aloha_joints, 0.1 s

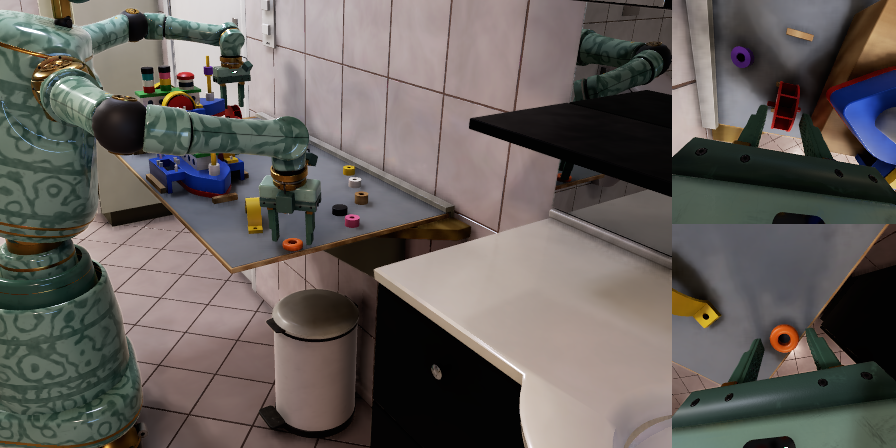R joints 118 82 -113 91 -108 87 -73, 491 -512 798, 8 11 -99, 81 -58 0, 59. L joints 120 49 -113 69 -107 98 -94, 623 400 852, 0 1 -100, -99 -14 0, 46. Torso joints 180. Base. Camera 100 -1590 1331, 38 83 -40, 91 -40 2
[2.094, 0.853, -1.979, 1.213, -1.869, 1.702, -1.637, 0.42, 2.066, 1.432, -1.976, 1.586, -1.890, 1.526, -1.275, 0.54, 0.180, 0.000, 0.000, 0.000]

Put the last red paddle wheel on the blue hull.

[2.075, 0.856, -1.975, 1.216, -1.869, 1.680, -1.625, 0.42, 2.045, 1.429, -1.979, 1.583, -1.878, 1.493, -1.265, 0.54, 0.180, 0.000, 0.000, 0.000]
